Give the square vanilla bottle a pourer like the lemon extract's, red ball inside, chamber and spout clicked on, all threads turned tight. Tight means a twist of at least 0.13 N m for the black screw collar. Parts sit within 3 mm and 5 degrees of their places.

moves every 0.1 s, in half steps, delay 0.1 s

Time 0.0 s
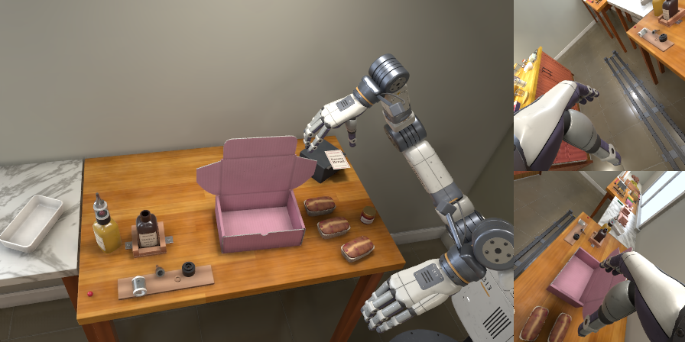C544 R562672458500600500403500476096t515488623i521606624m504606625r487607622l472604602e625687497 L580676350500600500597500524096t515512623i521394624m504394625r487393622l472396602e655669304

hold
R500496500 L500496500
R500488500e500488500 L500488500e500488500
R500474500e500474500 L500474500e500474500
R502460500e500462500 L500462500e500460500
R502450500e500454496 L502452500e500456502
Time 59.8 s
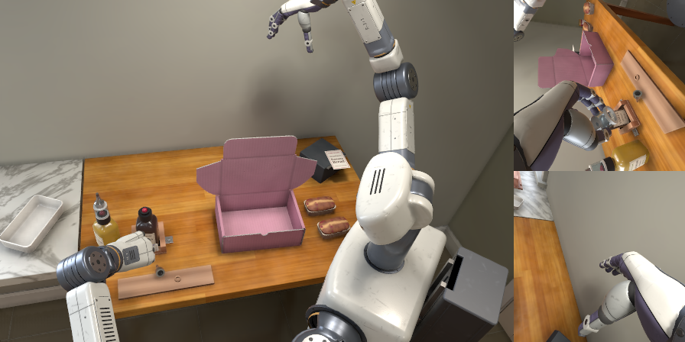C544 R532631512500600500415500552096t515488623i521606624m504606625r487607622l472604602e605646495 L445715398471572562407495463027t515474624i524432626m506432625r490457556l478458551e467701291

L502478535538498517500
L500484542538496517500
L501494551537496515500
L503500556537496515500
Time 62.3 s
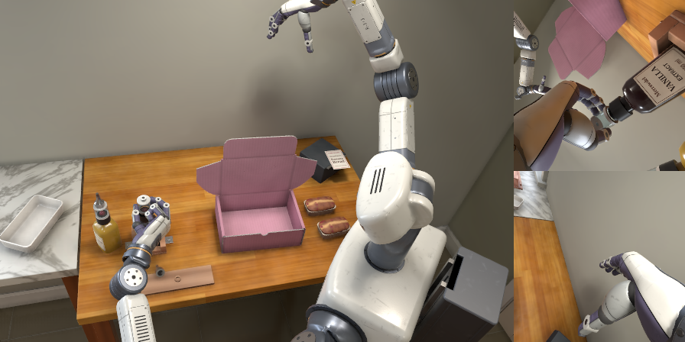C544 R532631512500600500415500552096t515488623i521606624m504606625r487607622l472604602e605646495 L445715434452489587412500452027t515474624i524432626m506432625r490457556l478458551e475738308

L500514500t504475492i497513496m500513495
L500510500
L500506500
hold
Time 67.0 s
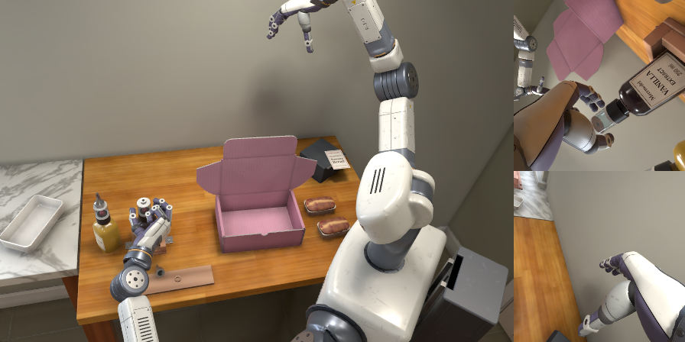C544 R532631512500600500415500552096t515488623i521606624m504606625r487607622l472604602e605646495 L445716433451490587413500451047t515485624i524423625m506422625r490460563l478461555e478742309

L526494453r500500502
L523496458l500500502
L514500474r500500501
hold
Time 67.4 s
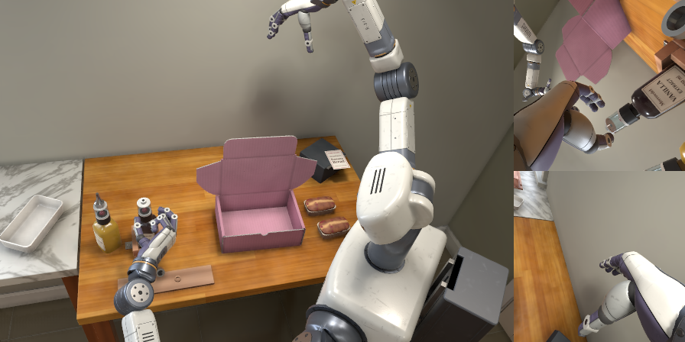C544 R532631512500600500415500552096t515488623i521606624m504606625r487607622l472604602e605646495 L450715425452489587412500452046t515484624i524423625m506422625r490460566l478461557e481742301

Ll501500502
hold
hold
Lt500501500i500498501m500502500
Lt500507501i498490502m499512495
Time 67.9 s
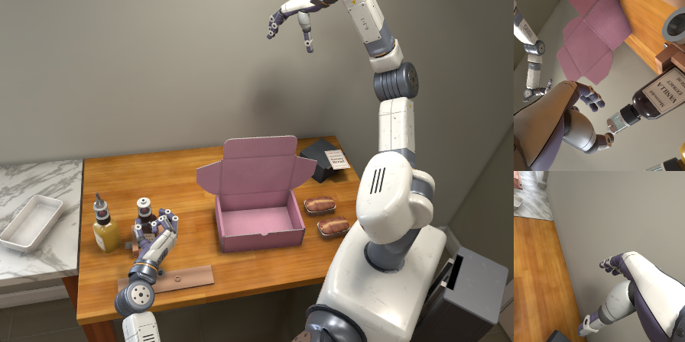C544 R532631512500600500415500552096t515488623i521606624m504606625r487607622l472604602e605646495 L450715424452489587412500452046t515484624i524423625m506422625r490460566l479461559e481742300

Lt500518501i495481501m498525479
Lt500524499i495477498m499530461
Lt500521497i494482496m501521457
Li495490497m501509475
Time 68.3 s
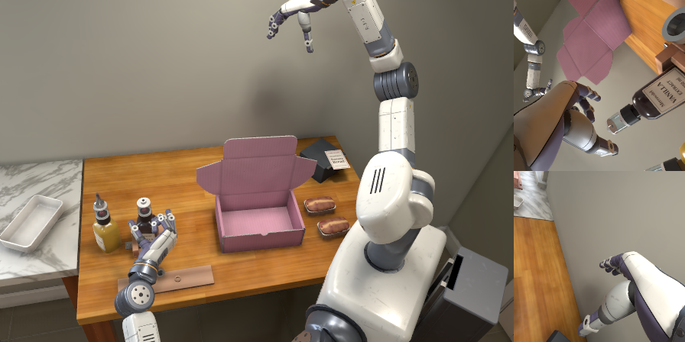C544 R532631512500600500415500552096t515488623i521606624m504606625r487607622l472604602e605646495 L450715425452489587412500452059t515500626i520404626m505448603r490460566l479461560e481742300

hold
Lm500500496
hold
L500500500497500499500t500487502i500513502
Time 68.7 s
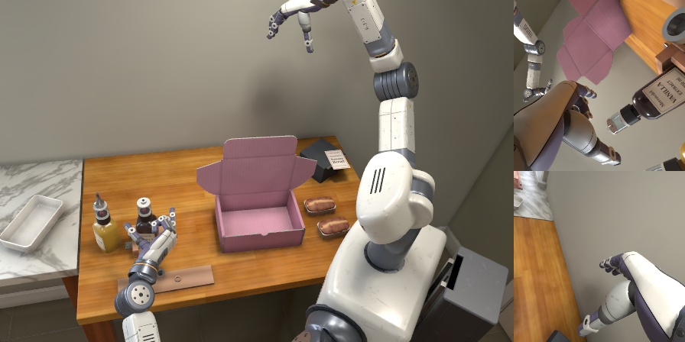C544 R532631512500600500415500552096t515488623i521606624m504606625r487607622l472604602e605646495 L450715425452489587412500452072t515512623i515394623m506457576r490460566l479461560e481742300

L501504496492500494500t500482502i500518502
L502506493484500491500t500484501i500516501e479458478
L503510490475500488500t500488500i500512500
L505510490468502486500t500488500i500512500
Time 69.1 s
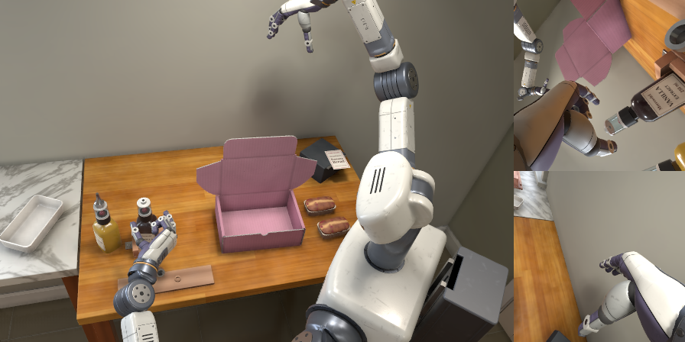C544 R532631512500600500415500552096t515488623i521606624m504606625r487607622l472604602e605646495 L450717424452498588412500452046t515495625i515412625m506457574r490460566l479461560e479739298

L504512488464502483500t500486500i500512500
L504514488462502482500t500488500i500512500
L502514489461500480500t500491500i500505500
L502512489461500480500t500499500i500505500
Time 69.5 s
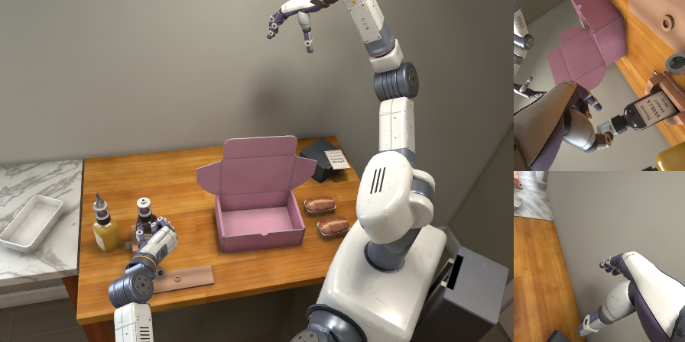C544 R532631512500600500415500552096t515488623i521606624m504606625r487607622l472604602e605646495 L451720421454525585412499453024t515480625i515426626m506457574r490460566l479461560e473725294

L502512489461500480500t500498500
L503512490462502482500t500497499i500506499
L504512492464502481500t501486497i502515497m501500497r500500498l500500498e477462525
L502512493464502481500t500495499i500505499m501500500r500500499l500501500
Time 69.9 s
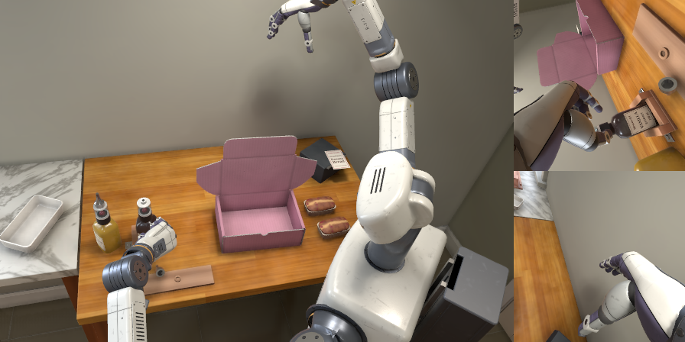C544 R532631512500600500415500552096t515488623i521606624m504606625r487607622l472604602e605646495 L452724419460552575411498454018t515477624i515431625m506457574r490460566l479461559e468717297

L502512493461502480500t500502501i499496501m500500501r500500501
L502512495461502480500r500500501l500500501
L502514495462500482500
L502512493462500482500
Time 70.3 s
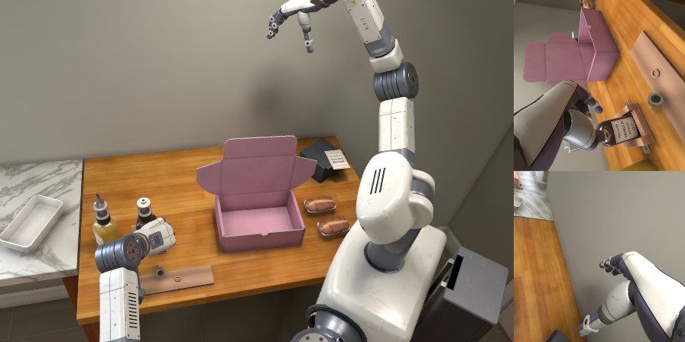C544 R532631512500600500415500552096t515488623i521606624m504606625r487607622l472604602e605646495 L453727417469574559411498455017t515475624i515431625m506457574r490460566l479461559e464710303

L502514493462502482500
L500514494462502482500
L501516496462502482500
L502514495462500482500
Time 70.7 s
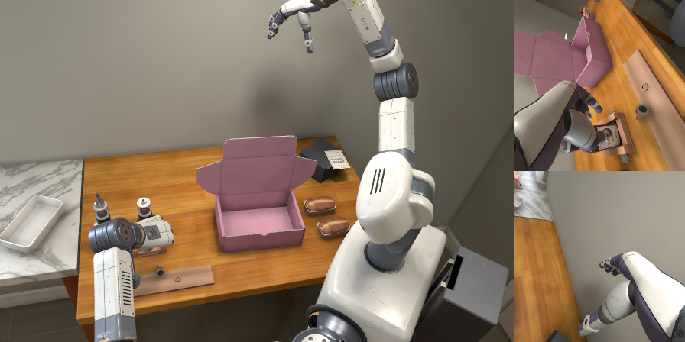C544 R532631512500600500415500552096t515488623i521606624m504606625r487607622l472604602e605646495 L453731415480591537410498456018t515476625i515430626m506457574r490460566l479461559e461706313

L502516495464500481500
L502518495462500482500
L500518494462502482500e495482559
L501518496464502481500e497482558
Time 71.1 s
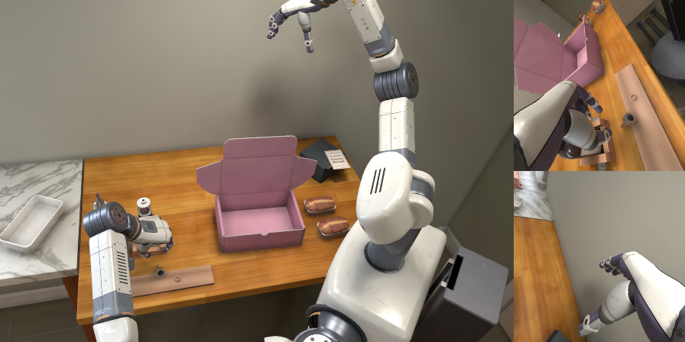C544 R532631512500600500415500552096t515488623i521606624m504606625r487607622l472604602e605646495 L454735413493599512410499457018t515476625i515430626m506457574r490460566l479461559e459704324

L502516495466500482500
L502516495469500485500
L501514496475502488500
L501514496480502490500
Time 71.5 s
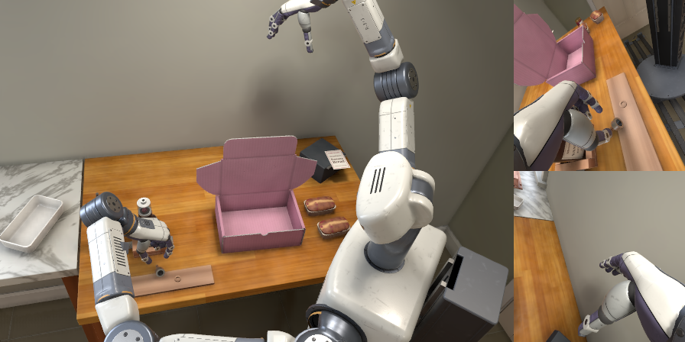C544 R532631512500600500415500552096t515488623i521606624m504606625r487607622l472604602e605646495 L455738411505599490409500458018t515476625i515430626m506457574r490460566l479461559e459701334

L501510496483500493500
L501508497488500496500
hold
hold
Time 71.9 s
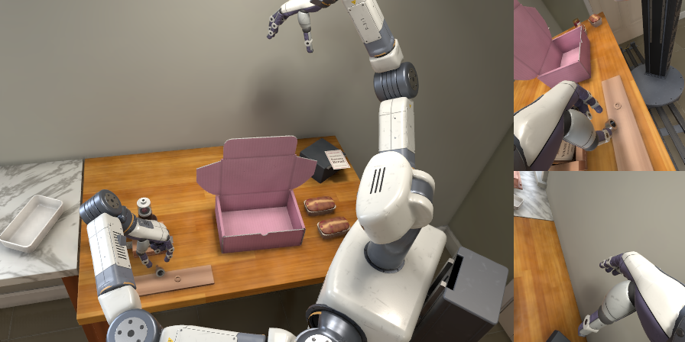C544 R532631512500600500415500552096t515488623i521606624m504606625r487607622l472604602e605646495 L455740410509597480409500459018t515476625i515430626m506457574r490460566l479461559e460701340

hold
L499518498
L499536498499498498500
L501546497
L500542500
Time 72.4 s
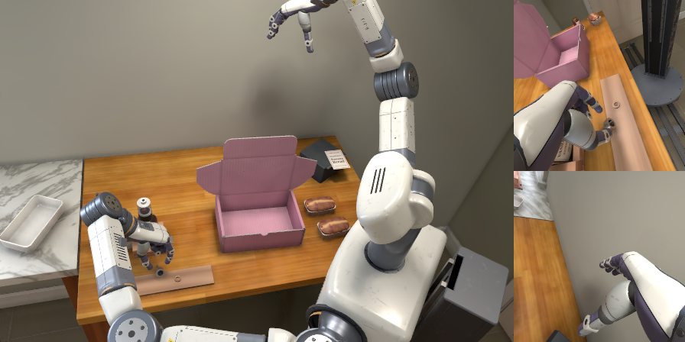C544 R532631512500600500415500552096t515488623i521606624m504606625r487607622l472604602e605646495 L455743409510597479409500458018t515476625i515430626m506457574r490460566l479461559e460703340

L500534500
L500524500
L502512499
L500506500
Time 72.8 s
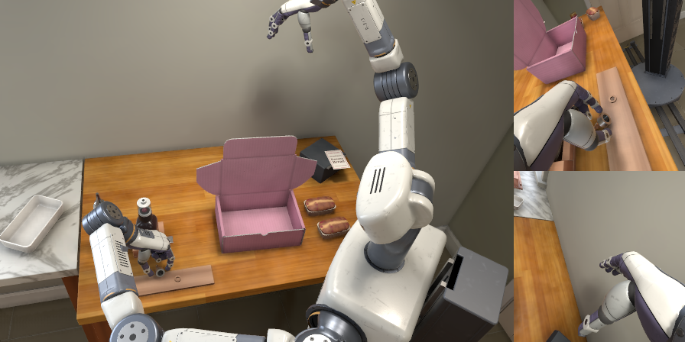C544 R532631512500600500415500552096t515488623i521606624m504606625r487607622l472604602e605646495 L455750409510597479409501458018t515476625i515430626m506457574r490460566l479461559e461706340

L500502500
hold
hold
Lt500493500i500506500
hold
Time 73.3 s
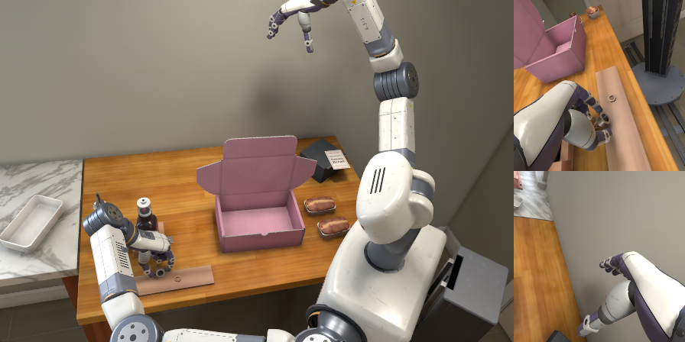C544 R532631512500600500415500552096t515488623i521606624m504606625r487607622l472604602e605646495 L456751409510597479409500458018t515476625i515430626m506457574r490460566l479461559e461707340

Lt500493500i500506500
Lt500495500i501506500
Lt500497499i500505499
Lt500493497i501509497m500500498r500500498l500500499
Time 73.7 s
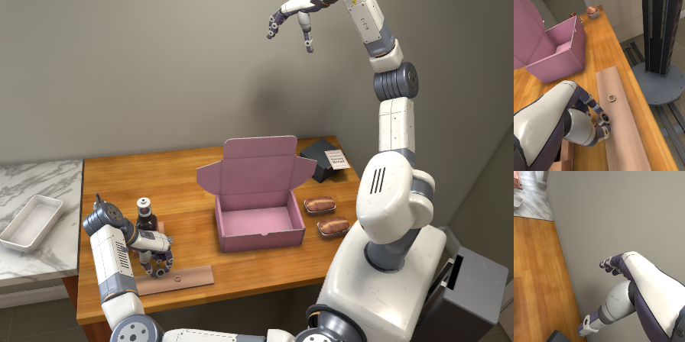C544 R532631512500600500415500552096t515488623i521606624m504606625r487607622l472604602e605646495 L456751409510597479409500458009t515470625i515435626m506457574r490460566l479461559e461707340

Lt501489496i502512496m500500497r500500497l501500497
Lt501488496m500500497r500500497
Lt501488497m500500497r500500497l501499497
Li501511497m500500497r500500497l501499498
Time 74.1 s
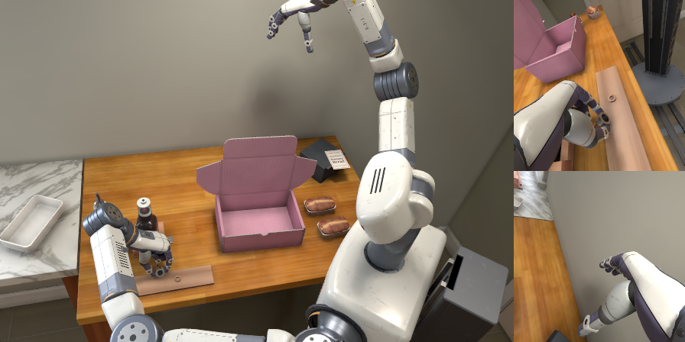C544 R532631512500600500415500552096t515488623i521606624m504606625r487607622l472604602e605646495 L456751409510597479409500458008t515470624i516437625m506457572r490460563l479461557e461707340

Lm500500497r500500497l500500498
Lm500500497r500500497l500500498
hold
L500496500t502489497m500500497r500499497l500499498
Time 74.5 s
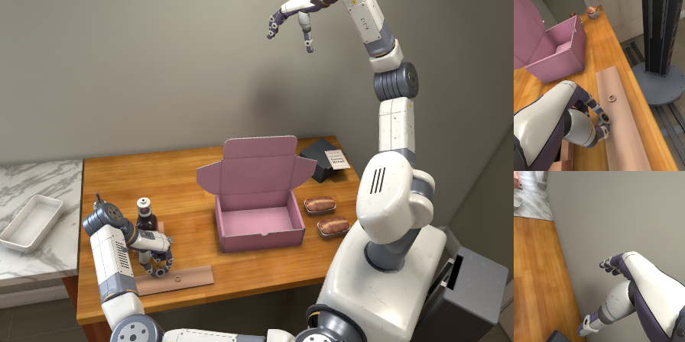C544 R532631512500600500415500552096t515488623i521606624m504606625r487607622l472604602e605646495 L456751409510597479409500458008t515469624i516436626m506456568r490460560l479460554e461707340

L500474500501500502500
L500450500502498506500m500500497l500499498e494472489
L502436499510494516500e491466467
L505438496517490526500m500499498r499499499l500499499e489466449
